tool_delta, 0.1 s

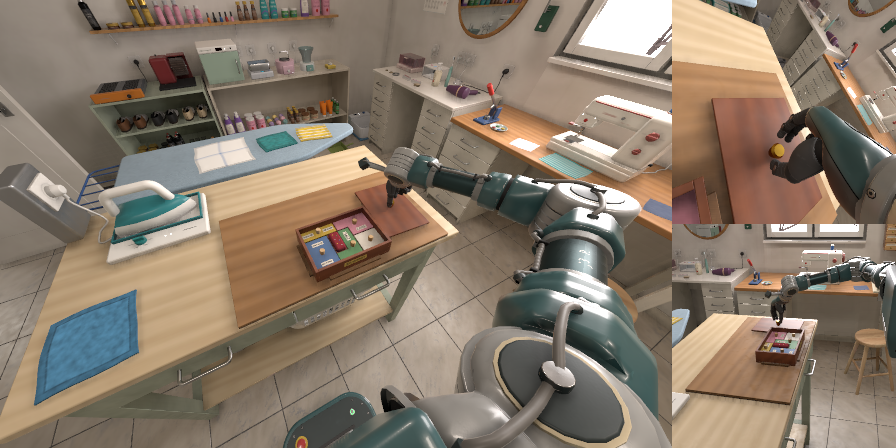R 186 513 568, 0 100 -1, 37 1 93, 36, tips 15 21 124, 24 72 126, 6 72 125, -10 40 66, -21 39 59. Base. Head -26 48. Camera 571, 0 75 66, 100 0 0

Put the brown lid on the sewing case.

R499500514500500500492t500504500i500493500m500495500r500500500l500500500
